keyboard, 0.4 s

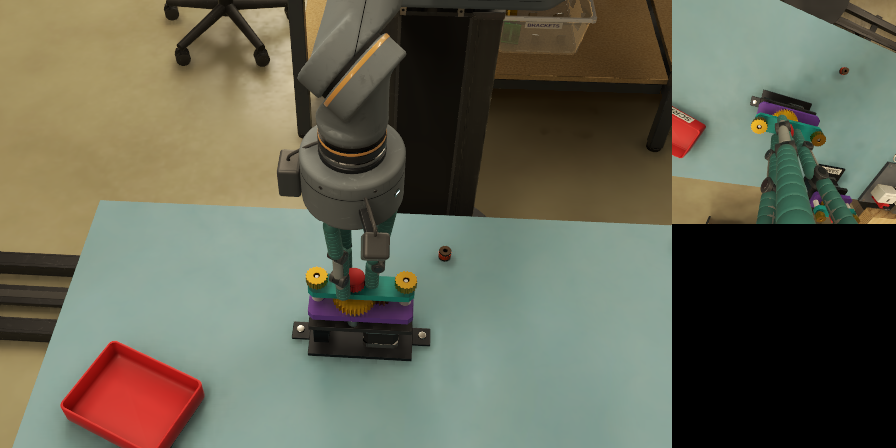R 3 738 556, 0 100 1, 57 -1 82, 25. Base. Camera 857, -2 76 65, 100 2 0

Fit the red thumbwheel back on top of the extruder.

> f4 x10
